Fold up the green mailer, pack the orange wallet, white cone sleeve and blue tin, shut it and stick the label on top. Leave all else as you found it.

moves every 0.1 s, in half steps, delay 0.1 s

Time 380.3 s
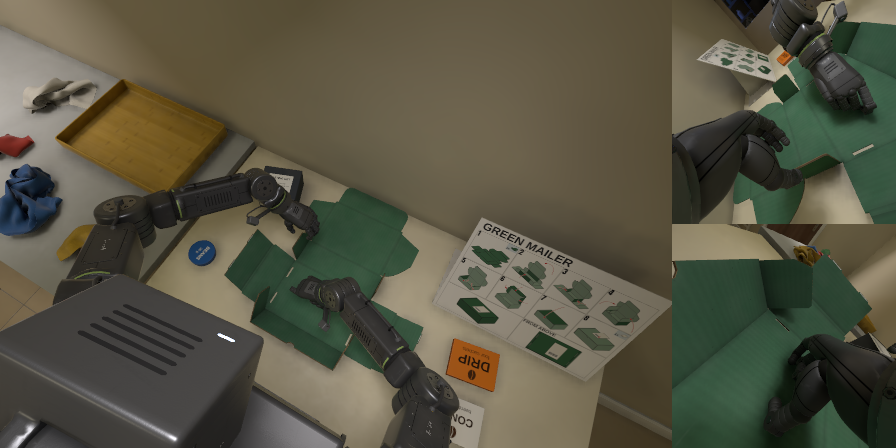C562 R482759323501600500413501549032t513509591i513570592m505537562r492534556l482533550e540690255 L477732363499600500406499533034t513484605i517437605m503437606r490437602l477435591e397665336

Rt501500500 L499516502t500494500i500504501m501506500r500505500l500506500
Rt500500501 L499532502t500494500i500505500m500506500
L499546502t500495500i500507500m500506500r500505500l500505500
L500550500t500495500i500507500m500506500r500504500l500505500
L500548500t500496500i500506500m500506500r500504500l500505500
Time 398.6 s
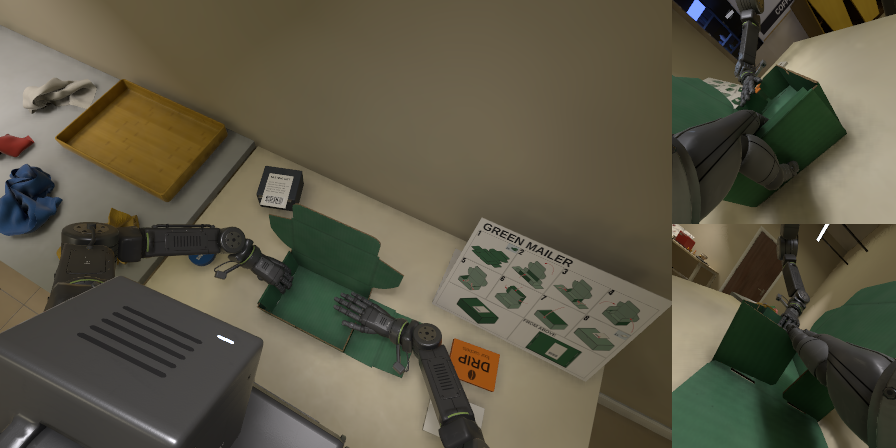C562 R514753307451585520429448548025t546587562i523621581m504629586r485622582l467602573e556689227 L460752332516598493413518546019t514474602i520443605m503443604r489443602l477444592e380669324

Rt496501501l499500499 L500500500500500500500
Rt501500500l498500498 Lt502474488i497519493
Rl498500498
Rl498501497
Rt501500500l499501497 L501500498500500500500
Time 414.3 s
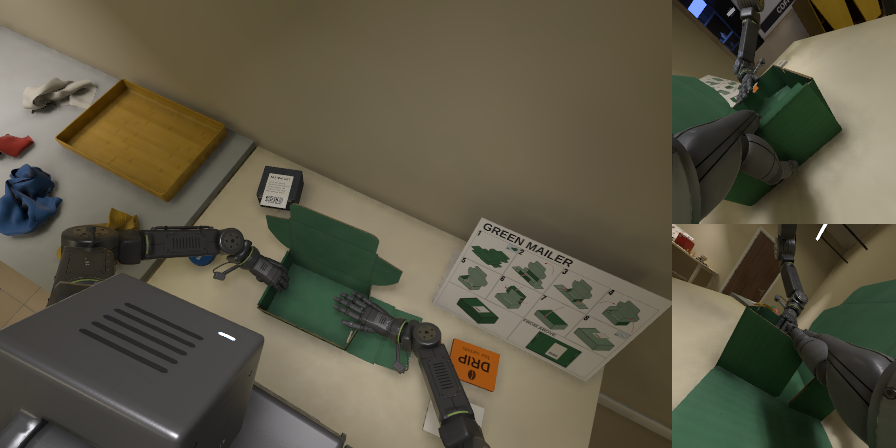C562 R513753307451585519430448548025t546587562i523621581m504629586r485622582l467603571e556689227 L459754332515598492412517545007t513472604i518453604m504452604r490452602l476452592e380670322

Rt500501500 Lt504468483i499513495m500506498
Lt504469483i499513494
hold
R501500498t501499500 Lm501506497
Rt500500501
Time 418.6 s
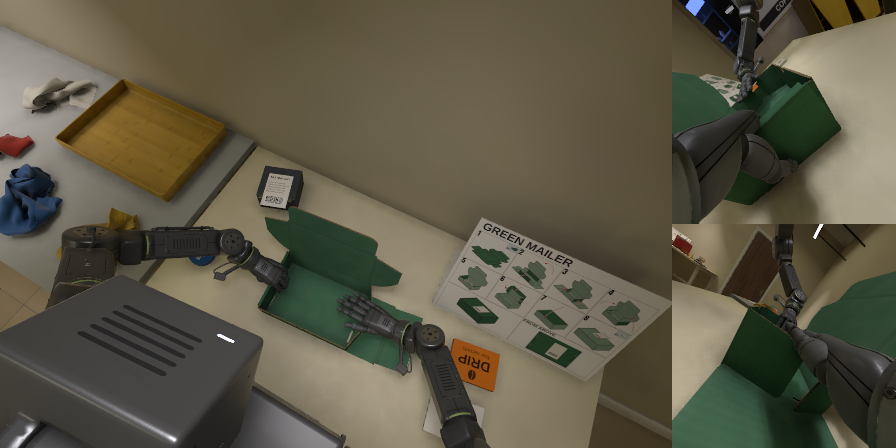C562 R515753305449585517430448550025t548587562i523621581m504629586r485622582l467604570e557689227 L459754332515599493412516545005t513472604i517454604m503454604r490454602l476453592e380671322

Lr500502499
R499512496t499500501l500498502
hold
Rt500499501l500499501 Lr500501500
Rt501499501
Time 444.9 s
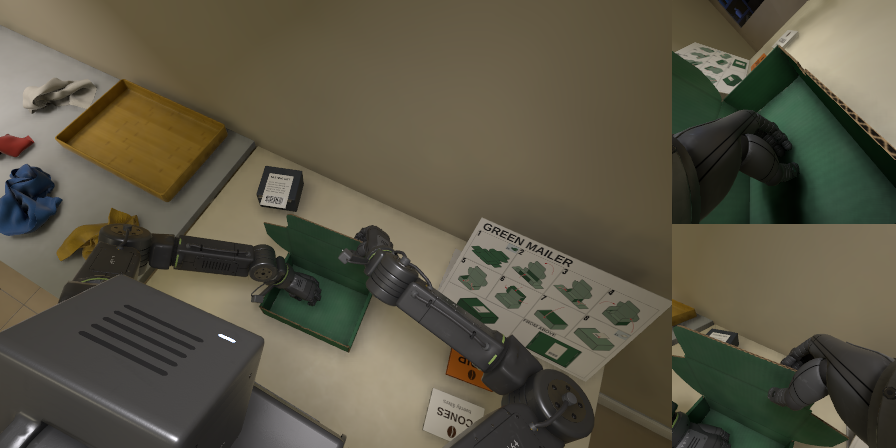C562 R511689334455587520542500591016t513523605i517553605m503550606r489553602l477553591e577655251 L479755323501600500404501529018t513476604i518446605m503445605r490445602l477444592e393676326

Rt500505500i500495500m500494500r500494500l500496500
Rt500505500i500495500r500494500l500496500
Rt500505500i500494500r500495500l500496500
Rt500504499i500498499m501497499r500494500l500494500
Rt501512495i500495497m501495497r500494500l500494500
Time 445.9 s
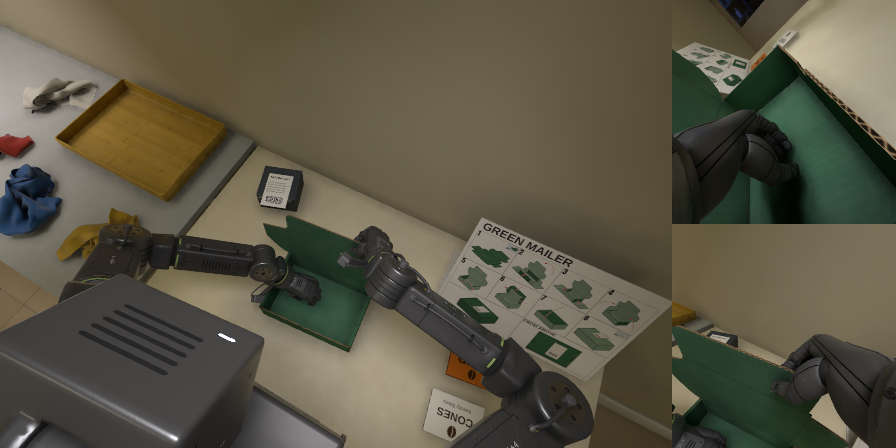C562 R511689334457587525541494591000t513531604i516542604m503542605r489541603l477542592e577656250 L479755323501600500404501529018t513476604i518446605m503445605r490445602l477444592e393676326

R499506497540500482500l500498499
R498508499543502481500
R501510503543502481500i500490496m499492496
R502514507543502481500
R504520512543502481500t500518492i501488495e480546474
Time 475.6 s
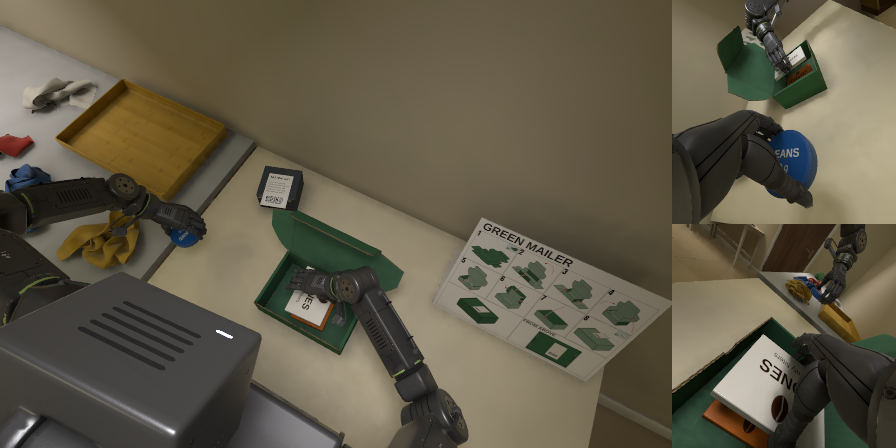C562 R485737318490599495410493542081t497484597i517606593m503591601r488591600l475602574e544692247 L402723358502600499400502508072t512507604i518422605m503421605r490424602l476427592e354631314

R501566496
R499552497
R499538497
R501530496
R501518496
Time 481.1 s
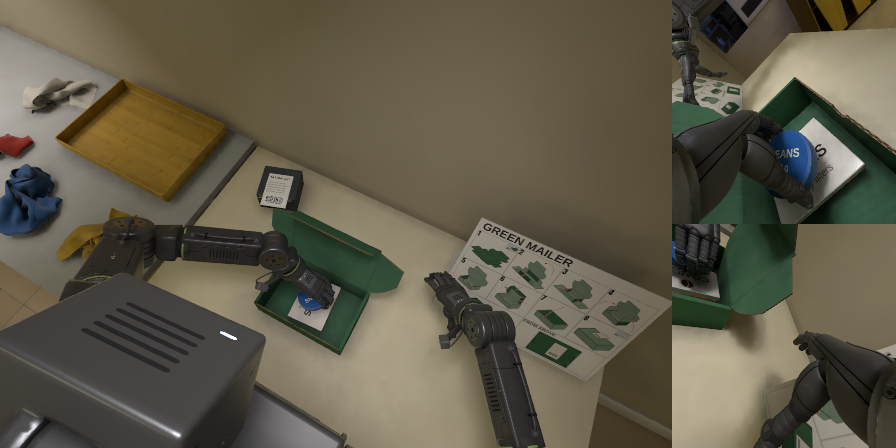C562 R562723308500600500472500596081t512469589i518610590m503610591r489611588l474606569e571674213 L485741320501600499413502549073t513508604i518423605m503421605r490424602l476427592e396675328

L499528497
L498520499
hold
hold
L498502499
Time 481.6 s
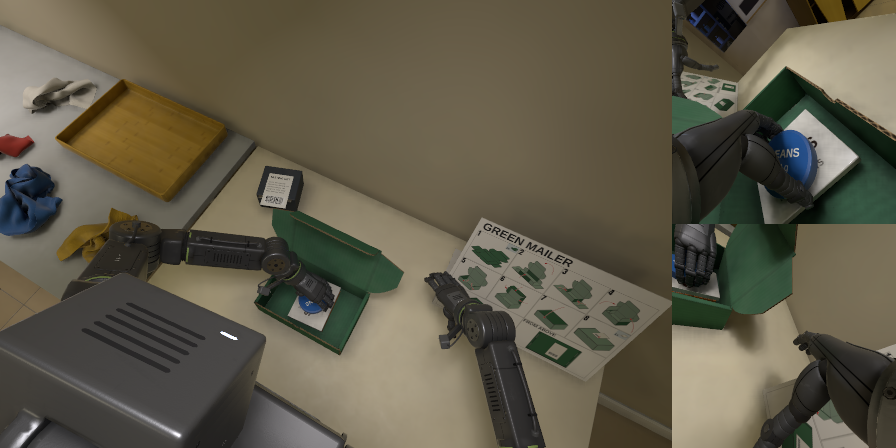C562 R562723308500600500472500596081t512469589i518610590m503610591r489611588l474606569e571674213 L485748320502600500413501549073t513508604i518423605m503421605r490424602l476427592e397676328

hold
hold
R498488499t500505506i500495505m500495505r500495505l502495506 Lt500492502i499507501m500503500
R498480499t500510509i500489509m500489509r500489509l502491510 L499500497t499500500i500500501m500501500r500500501
R498482499t500511509i500488509m500488509r500488509l502490510 Lt500501500i500499500m500499500r500499500l500499500
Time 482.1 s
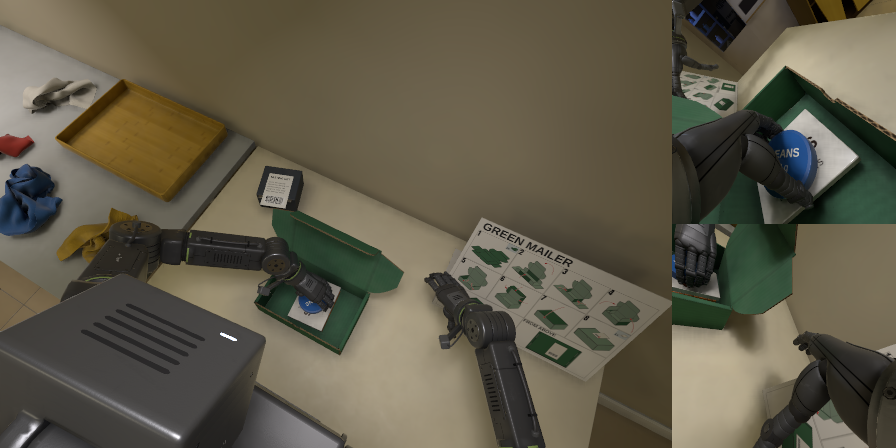C562 R562723308500600500472500596081t512470590i518609591m503609592r489610589l474605571e571674213 L485748320501600500413501549073t513508604i518422605m503421605r490424602l476427592e398676328

Ri500487509m500487508r500486508l501489509 L498496499t500501500i500499500m500498500r500498500l500498500
R499496497t500505502i500487507m500487506r500487506l500489508 L498476499t500501500i500498500m500497500r500497500l500497499
Rt500504502i500486505m500487504r500488504l500490507 L498450499t500501500i500497500m500497500r500497500l500497499
Rt500505503i500486503m500488502r500490502l500491506 L496418501t500507497i500489498m500489499r500490500l501493497
Rt500506504m500490501r500490501l501493504 L488398504498496499500t500508496i500488496m500488498r500487498l499483491
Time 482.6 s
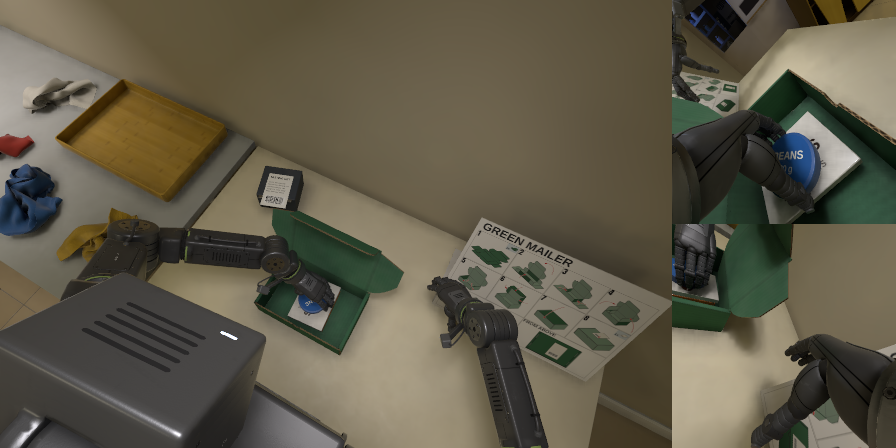C562 R562721308500600500472500596081t512482599i517588604m503589605r489589601l476588586e572673212 L485745320502600500413501549080t512511603i518419606m503418605r490421603l477426592e396675328

Rt500507503i500490500m500488500r500487500l500493503 L461398516496488499500t500505498i500491497r500488497l499484491
R498498499t500511503i500495500m500489500r500488500l500491503 L429410528492480499500t500499500l499490494
Rt500512502i500495500m500495500r500495500l500492502 L401426540490474499500
Rt500512501i500495500m500496500r500497500 L391436545488470498500l500498499
Rt500512500i500496500m500498500 L386442547488468498500
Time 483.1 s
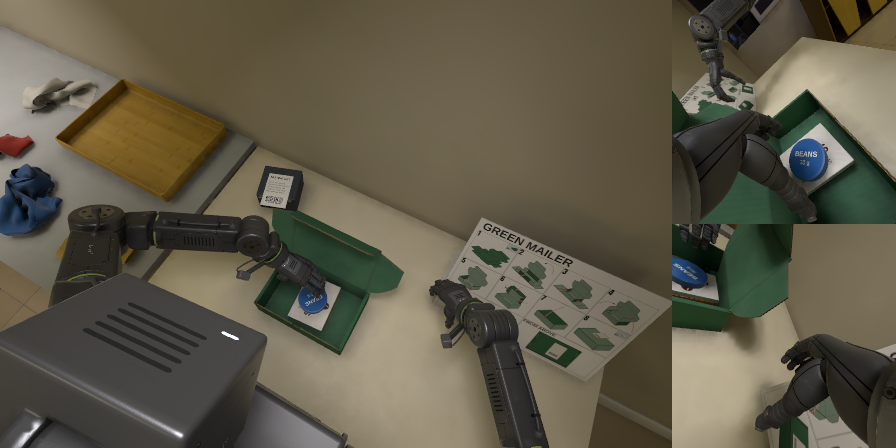C562 R563721308500600500472500596066t512496605i517575605m503573605r489573602l477574591e572673212 L475725324503600497408504539081t512515601i518406602m503406604r490406600l477411585e382663330

Rt500501500i500499500 L385446549487466500500
Rt500506501i500495500m500497500 L385446549487466500500l499498498
Rt500503500i500499500m499500500 L385446549487468500500
Rt500502499m500501500 L385444549488468498500
Rt500500499i500502500m500501500 L385444549488466498500l500499499
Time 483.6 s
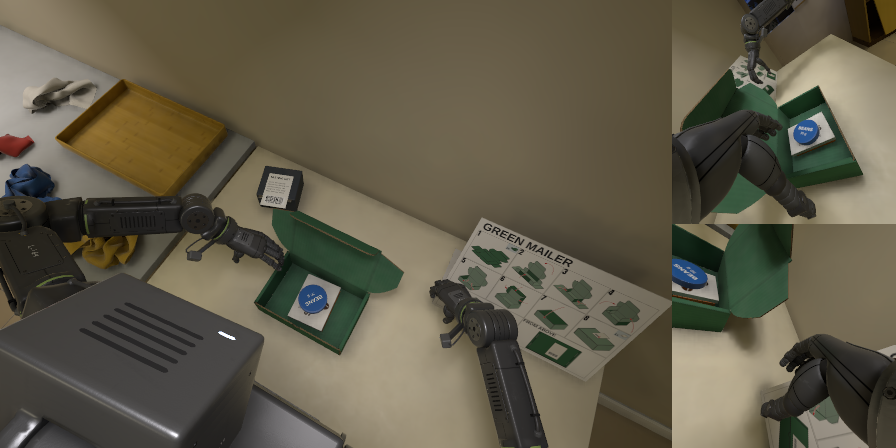C562 R562721308500600500472500596050t512506605i517569605m503569605r489571602l477572592e572673212 L451712335506599489401507515081t512515601i518406602m503406604r490406600l477410584e362643321

Ri501500500 L390444555488464498500
Rt500501500i500501500 L404446562488462498500
L444452569485460499500l499497498
L490462577485458499500l500499499
Rt500501500 L542476580485460499500l500499499
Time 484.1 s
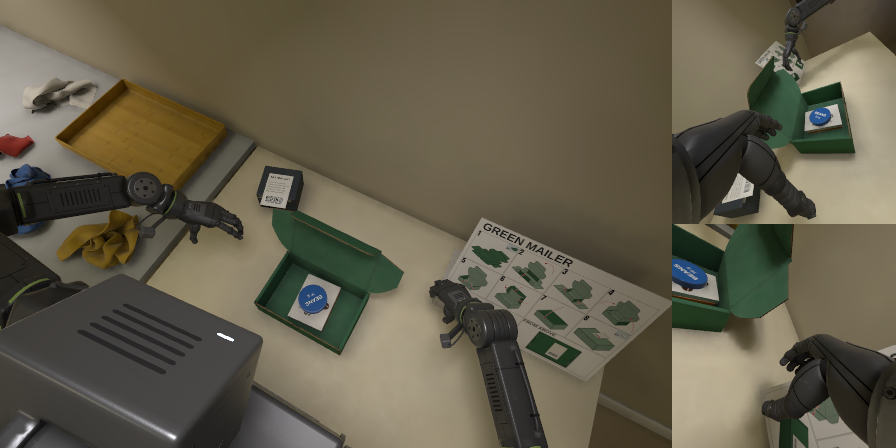C562 R562721308500600500472500596051t512507604i518570605m503571605r489571602l477572592e572673213 L430700347511598482401509488081t512515601i518406602m503406604r490406600l477411585e353624312

L578488578488462498500l500498499
L601496576490464499500l499496497
L610498574491464497500e559582561
L613498571492466497500
L613496571492466497500l499499499
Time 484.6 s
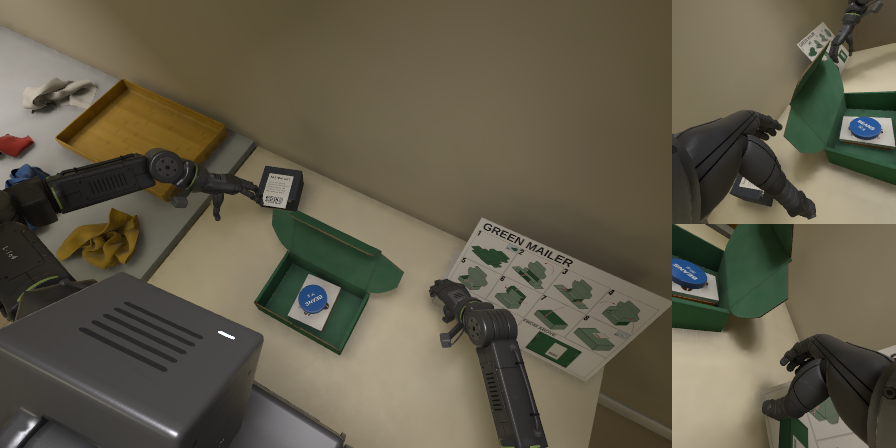C562 R562721309500600500472500596051t512508604i517571605m503571605r489571602l477572592e572674213 L445698364518595476409507460081t512515601i518406602m503406604r490406600l477410584e360638321

L613498571492466499500
L613498571492466499500
L615498572492466497500l500499499
L615498572492466497500
L613500569492466497500
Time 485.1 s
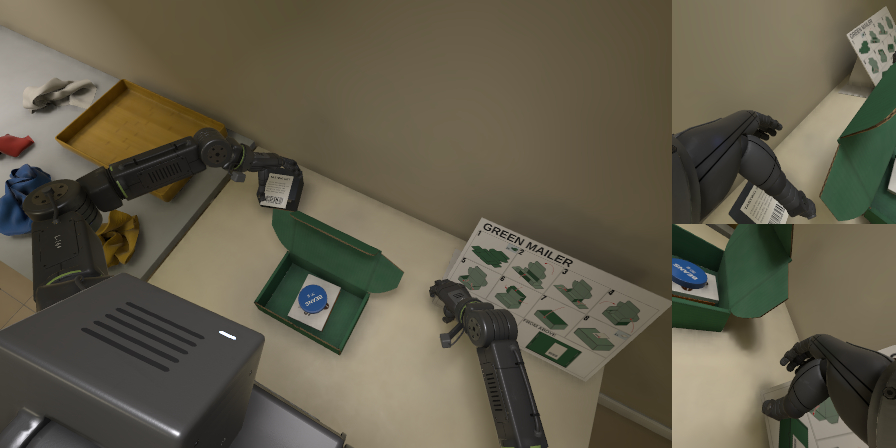C562 R562721308500600500472500596051t512508604i517571605m503571605r489571602l477572592e572674212 L469697380526593474422504438081t512515601i518406602m503406604r490406600l477412586e379650334

L608500566492468499500e617516541
L593500556494472498500e604504534
L573498545496478499500e586504522
L544498526498486499500e555502513
hold
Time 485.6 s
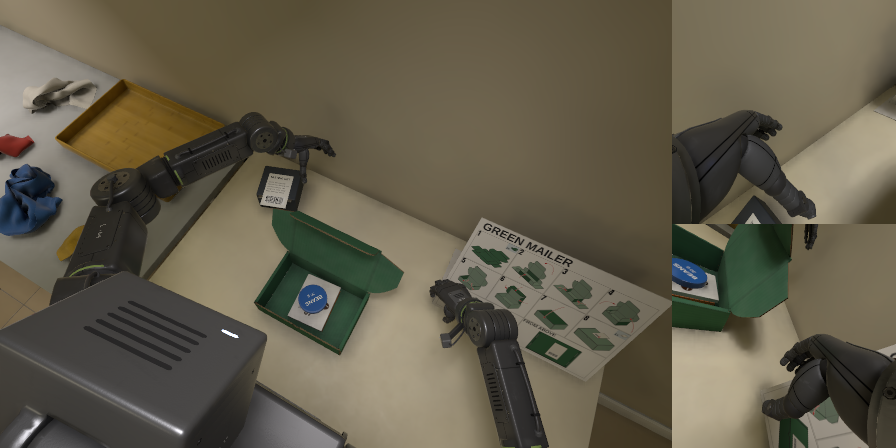C562 R563721308500600500472500596051t512508604i517571605m503571605r489571602l477572592e572673212 L491697394532591474437500422081t512515601i518406602m503406604r490406600l478413586e402654343

hold
hold
hold
B499500500
B493503500
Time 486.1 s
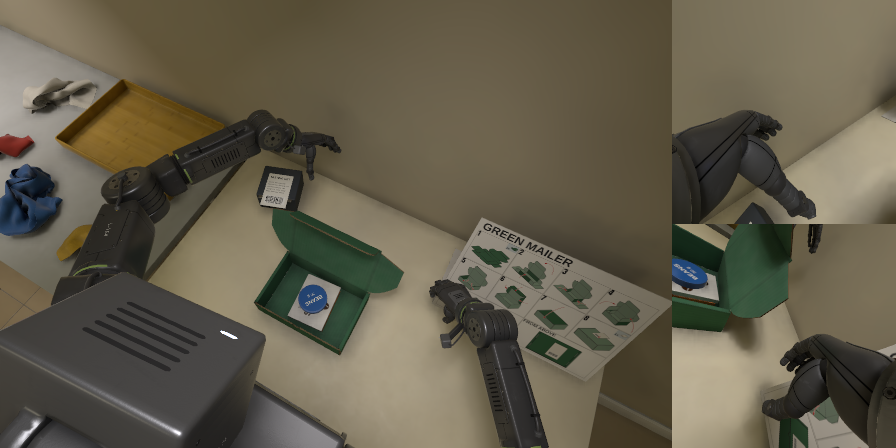C562 R562721308500600500472500596051t512508604i517571605m503571605r489571602l477572592e572674212 L494697396533591474439500420081t512515601i518406602m503406604r490406600l478413586e405654343

B480509500
B467515501
B456520501
B449523501
B446524501
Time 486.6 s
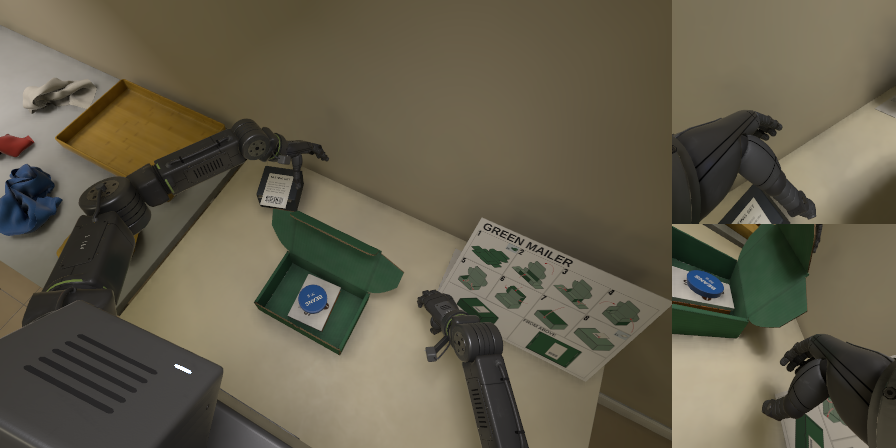C562 R552721300500600500472500596051t512508604i517571605m503571605r489571602l477572592e561673203 L483698388533591474440500420081t512515601i518406602m503406604r490406600l478412586e393654335

B448522501
R503502503500502500500 B455520500
B465516500
R504502501 B478510500
B491504501
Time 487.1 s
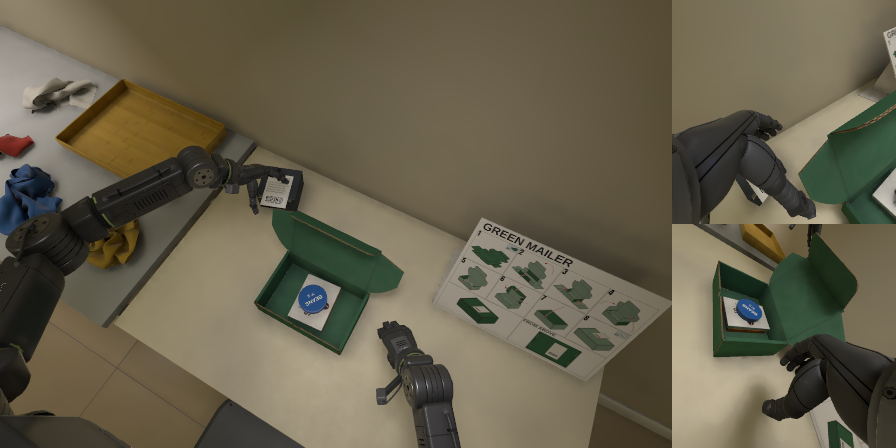C562 R528720283501600500472500596051t512508604i517571605m503571605r489571602l477572592e539674188 L460697371534591475440500420081t512515601i518406602m503406604r490406600l477412585e372654318

Ll499498499
hold
L503500499l499498498
Ll499497498
Ll500498499
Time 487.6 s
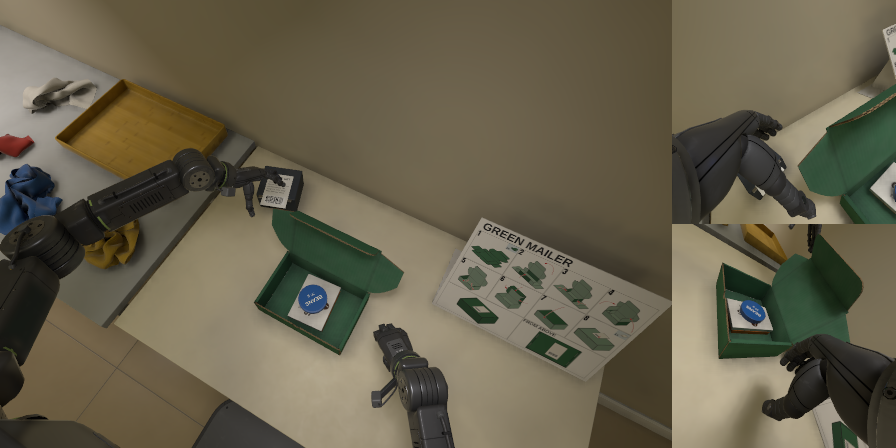C562 R527721283500600500472500596051t512508604i517571605m503571605r489571602l477572592e537674186 L459698370533591474440499420081t512515601i518406602m503406604r490406600l477410584e370654317

hold
Ll500499499
hold
hold
hold
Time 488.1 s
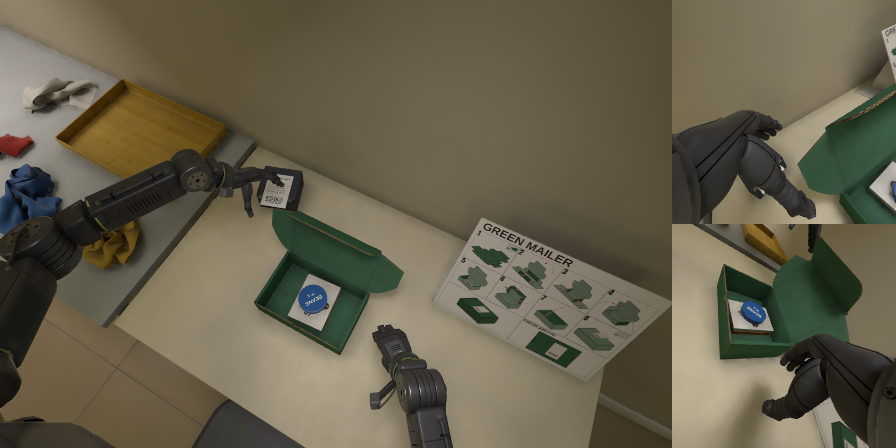C562 R527721282500600500472500596051t512508604i517571605m503571605r489571602l477572592e537674186 L458698370533591474440500420081t512515601i518406602m503406604r490406600l476408583e369654317

hold
R500496500500502500500 Lt500499500i500501500m500502500r500499500l500501501
R507488517500508506500 Lt500494503i500508503m500507502r500505502l500505504
R513478536500516511500 Lt500489504i500513503m500512502r500511502l500509506
R521468554500524517500 Lt500489503m500511501r500511502l500511506
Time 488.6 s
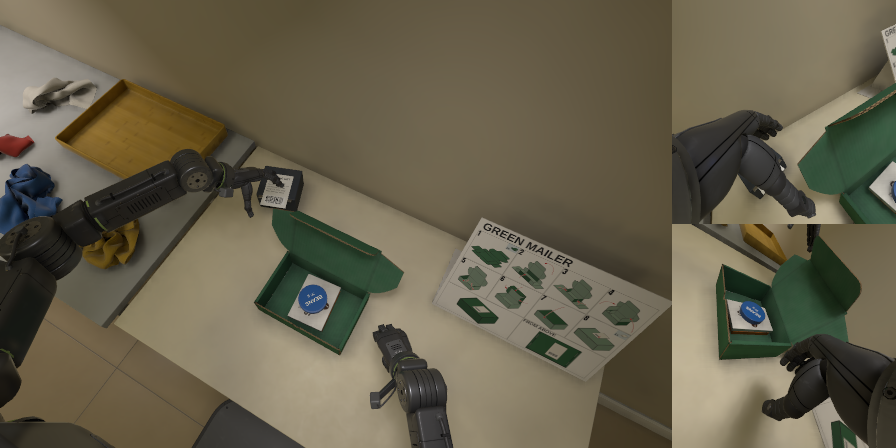C562 R527720283499600500474500597051t512508604i517571605m503571605r489571602l477572592e537674187 L458697370533591475440500420081t512513602i518409603m503409604r490407600l476409584e369654317

R524462566502530520500 Lt500490501i500508501m500511500r500510501
R526458571503532522500 Lt500495500i500509500m500512500r500511500l501508503
R528456571503534522500 Li500505500m500505500r500511500l501508502
R528456571503534522500 Lt500496500i500504500m500505500r500505500l500506502
R528456571503534522500 Lt500495500i500504500m500503500r500503500
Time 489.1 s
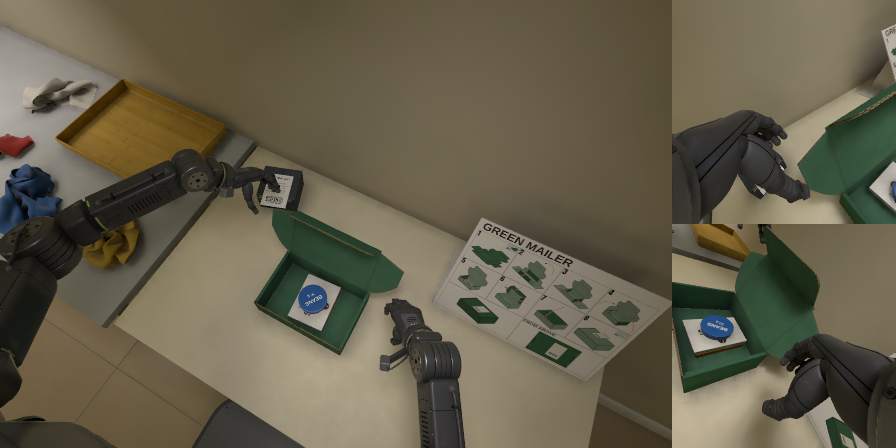C562 R531713296486599502492497600051t512508604i517571605m503571605r489571602l477572592e536676199 L458698370533591475440500420063t513501605i518425605m503426605r490424602l477422591e369654317

R527456573503532522500
R527456573503534522500 Lt500496500
R528456571501534522500 Lt500499500
R527458569501534522500 Lt500494500i500503500m500502500
R523462561502528518500 Lt500498500i499500500m500501500
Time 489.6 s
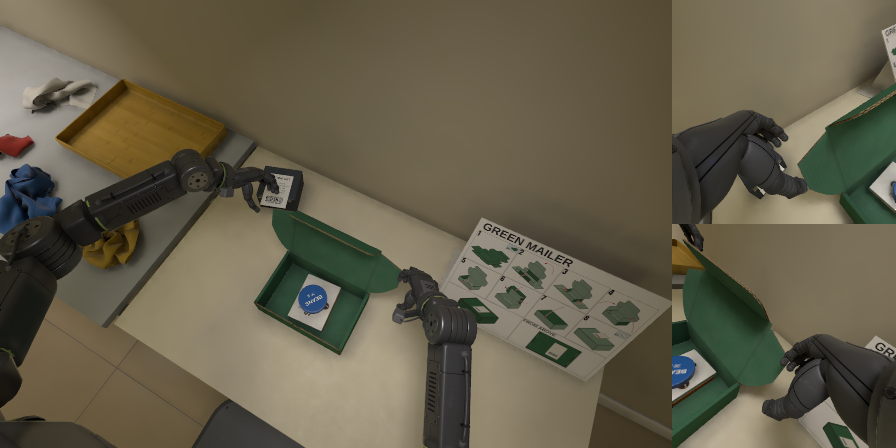C562 R538703314468594509521498598051t512508604i517571605m503571605r489571602l477572592e534675214 L458698370533591475440500420053t513495605i518429605m503429605r490428602l477427592e369654317

R517470548503524516500 Lt500496500i500502500m500501500
R511480529 Lt500500499i500499500m500499500
Lt500501500
Lt500501500
hold
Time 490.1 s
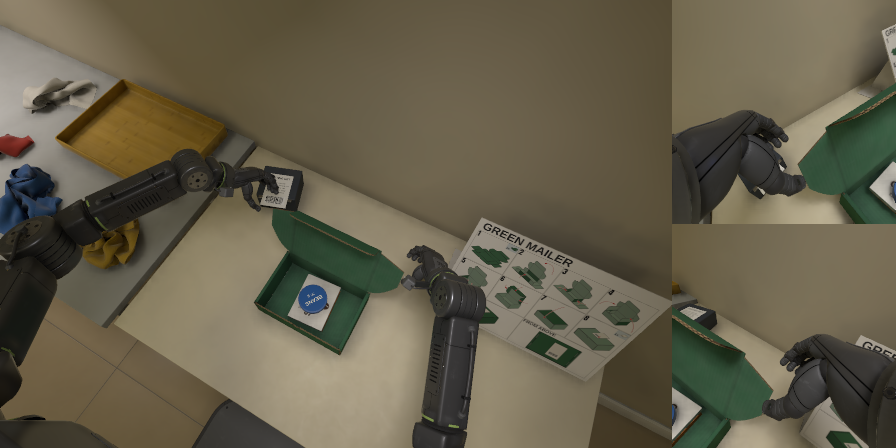C562 R541697324460591515535500594051t512508604i517571605m503571605r489571602l477572592e532672224 L458698370533591475440500420049t513492604i518430605m503430605r490428602l477427592e369654317

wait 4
R499500496
hold
hold
hold
R492514499t500503500i500497500m500497500r500497500l500497500 L507514492t500497500i500503500m500503500r500503500l500502500
R484532503t500505500i500495500m500495500r500495500l500495500 L514532486t500495500i500505500m500505500r500505500l500504500
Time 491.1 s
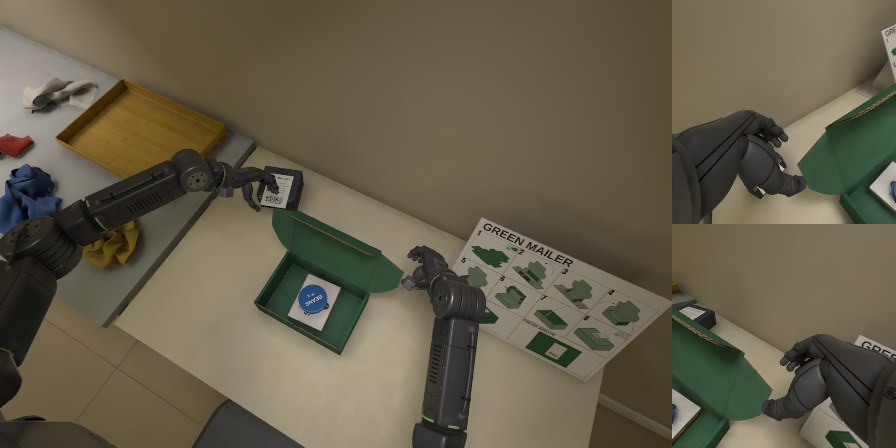C562 R541698324461591515536500593050t512508604i517571605m503570605r489571602l477572592e532672223 L458698370533591475440500420050t513492604i518430605m503430605r490429602l477427592e369654317

R476550507t500505500i500495500m500495500r500495500l500495500 L522550480t500495500i500505500m500505500r500505500
R474558508t500505500i500495500m500495500r500495500l500495500 L524558479t500495500i500505500m500505500r500505500l500504500
R476554507t500504500i500495500m500495500r500495500l500495500 L524554481t500496500i500505500m500505500r500505500l500504500
R479546505t500504500i500495500m500495500r500495500l500495500 L519544483t500496500i500505500m500505500r500505500
R487526502t500504500i500495500m500495500r500495500l500495500 L511528487t500496500i500505500m500505500r500505500l500503500
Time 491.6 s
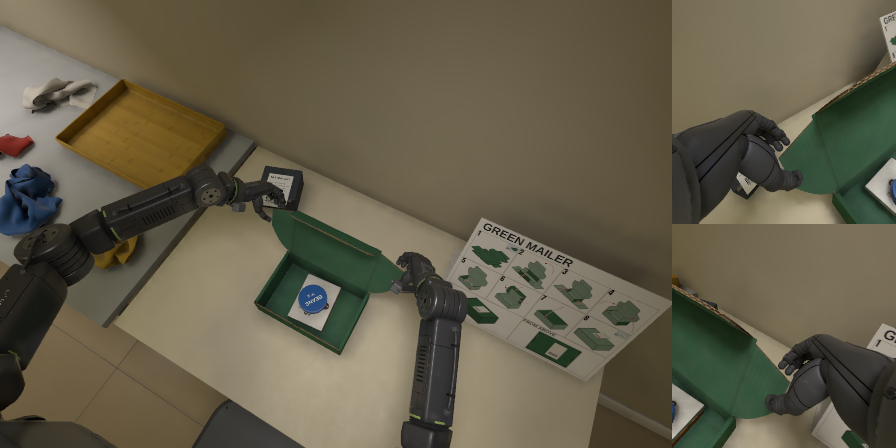C562 R537709325461591515535500593035t513515604i517563605m503562605r489563602l477564592e529676224 L463708366533591474440499420035t513485604i518438605m503438605r490437602l477434592e373659315

Rt500504500i500495500m500495500r500495500l500495500 Lt500496500i500505500m500505500r500505500l500504500
Rt500504500i500495500m500495500r500495500l500495500 Lt500496500i500505500m500505500r500505500
Rt500504500i500495500m500495500r500495500l500495500 Lt500496500i500505500m500505500r500505500l500504500
Rt500504500i500495500m500495500r500495500l500495500 Lt500496500i500505500m500505500r500505500l500504500
Rt500505500i500495500m500495500r500495500l500495500 Lt500496500i500505500m500505500r500505500l500504500
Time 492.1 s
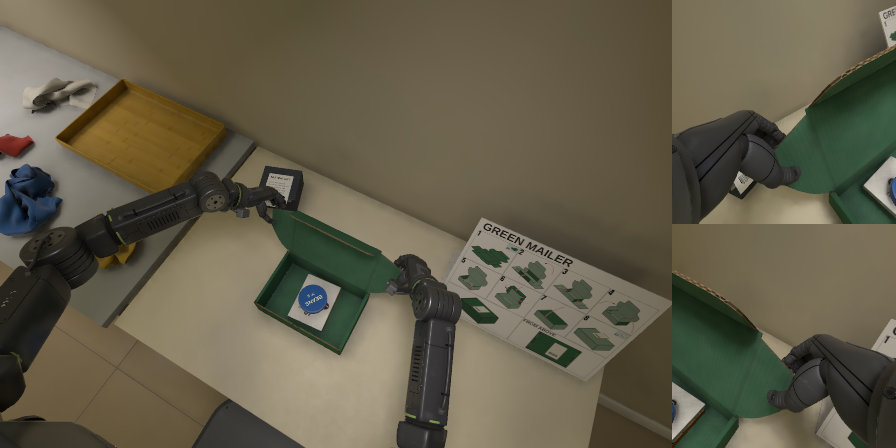C562 R536711326461591515536500593022t513520605i517555605m503555605r489555602l477556592e527677224 L464711365533591475440500420021t513480604i518446605m504445605r490444602l477439592e374661315

Rt500505500i500494500m500495500r500495500l500495500 Lt500496500i500506500m500505500r500505500l500505500
R499498497499502502500t500505500i500494500m500495500r500495500l500495500 L499498497499498497500t500496500i500506500m500505500r500505500l500505500
R493498489499510508500t500505500i500494500m500494500r500495500l500495500 L495496490493490495500t500495500i500506500m500505500r500505500l500506500
R488496479499518515500t500505500i500494500m500494500r500495500l500495500 L490496480486482491500t500495500i500506500m500505500r500505500l500506500
R485494471501526522500t500505500i500494500m500494500r500495500l500495500 L485494471481474489500t499495500i500506500m500505500r500505500l500506500
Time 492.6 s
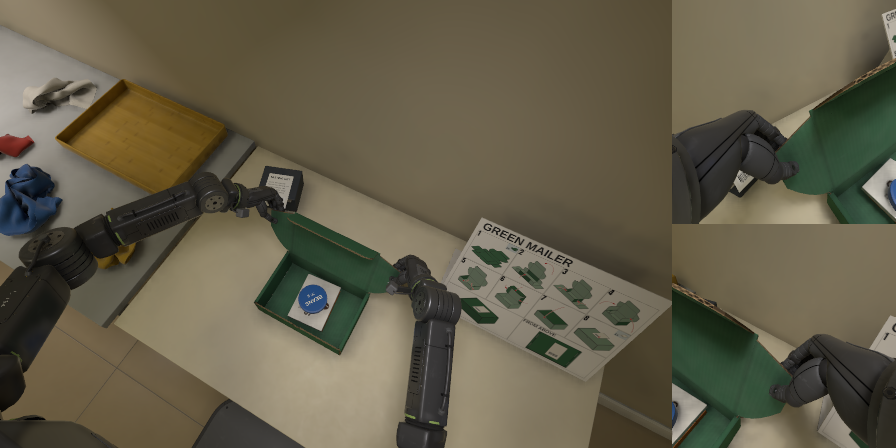C562 R535711325459590516539502592007t513528605i517547606m503546606r489548602l477548592e527677224 L464711365536590474442499418007t513473605i518454606m504453606r490452602l477447592e374661314

R480494466499532527500t500505500r500495500 L480494466477468486500t499495500m500504500r500505500l500506500
R479494463500534530500t500505500i500498499 L479494463476466485500t500495500l500506500
R477496462500536532500t500506498i500496499m500498499r500494500l500495500 L480494461474464484500t501496499i500503499m500501499r500506500l500509500
R475498464503536529500t502512495i500495498m500497498 L483496458476464483500t502491496i499506498m500502498
R470502464503538527500t503517493i499493497m500496497r501497499 L484500454479462482500t503485494i499509497m500504498r500503498
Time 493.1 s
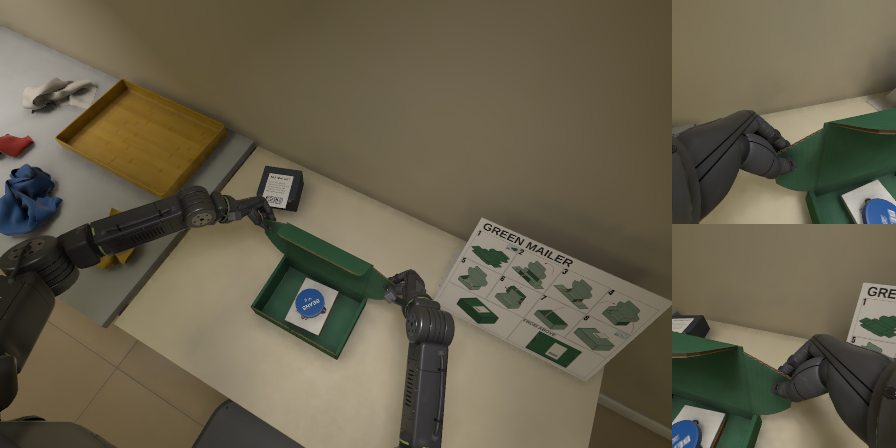C562 R531710318447580528559512580000t512530605i518542605m503542606r489542603l477542592e526683215 L460710358552580470463489408000t511470605i518457605m503457605r489458603l476457593e365663311

R466504465507540524500i499493497r501495498 L487502453483460483500t504484494r501504498
R463504466507540524500 L490504450484460484500
R461504467507540522500i500492497r501495498 L493506447485460482500i499508497r501503498e476534466
R457506470508542520500t505515495 L498508446488458481500t505485495r501504498
R456514474509542518500i499490496m501497499 L501510448490458481500i499509496r500503499
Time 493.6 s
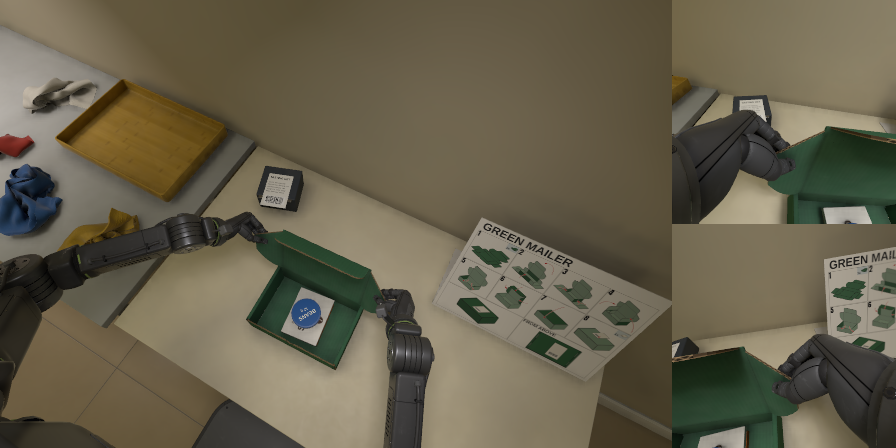C562 R525710311445569547577520560000t512532604i518544606m503542604r489539602l477540592e519691204 L457710348569569479491480403000t511469604i518458605m503458605r490459602l477460592e356668305

R455518478512542515500 L505516449493458483500r500501500
R454522480512542513500t501515494m501498500r500499500 L509520450497456484500
R451526483513544511500t500515494m500496499 L513524451499456485500t502485494r500502499
R451530489512544508500e391536483 L518526453502456484500
R449532495513542507500e405526486 L526530456503456484500
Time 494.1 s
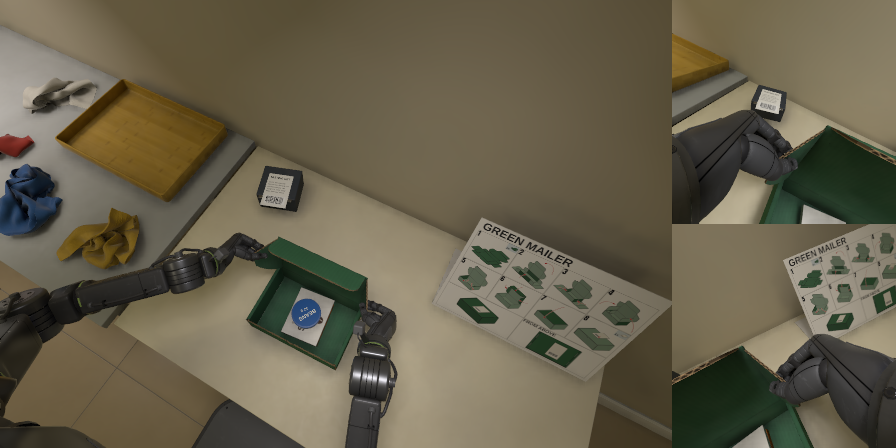C562 R517710306460559570592522533001t515530604i517544606m503544606r489540603l477540592e501700196 L456711339581559503520477405000t513470604i518458605m503458605r489460602l477460592e354680293

R448534503515540505500e419518489 L534532459505456485500
R449534506516540503500r502495498e427512491 L538532458507458486500
R449540499516534502500e431508486 L532538456508464488500
R451548489515528499500e440504479 L521546452510472489500e540542429
R456556480514516496500e461500467 L508556452510482491500e519528439
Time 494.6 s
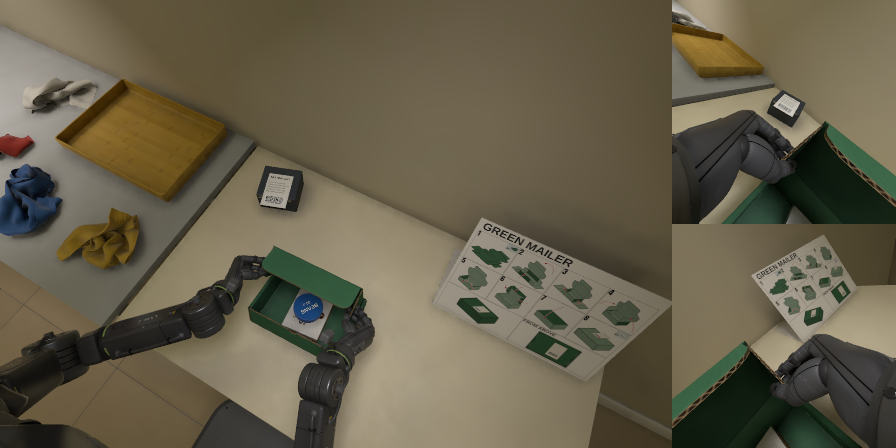C562 R510715304487550586598518504007t514529604i517548607m502549608r489543604l477540592e483704193 L459715332580549535549482415005t512471604i518454607m503453607r488457603l477460592e363695277

R467560474512508496500e484496461 L498562457509492493500e501518448
R481562470510500497500e509496456 L488562466506500494500e489512447
R491558471509496499500e522494461 L483558475506504496500e484510448
R497542480e524496473 L488542485e490506463
Rl496502501 L498528493
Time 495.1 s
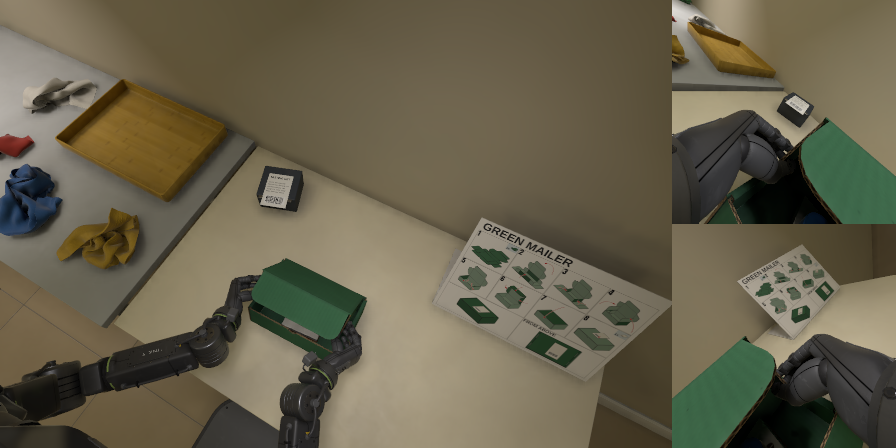C562 R506725297497541591599513498005t512530604i517548607m502547607r489541604l480538591e478703185 L456725325579541545554487417004t511470604i519453607m503453607r488457603l478461592e364699264

Rt504516495l493503501 Lt504484495r502505498l497499500
hold
R499510508
R498510506 L504510501
R494512498504498499500t506516494m501493496l493501501 L499512496503504497500
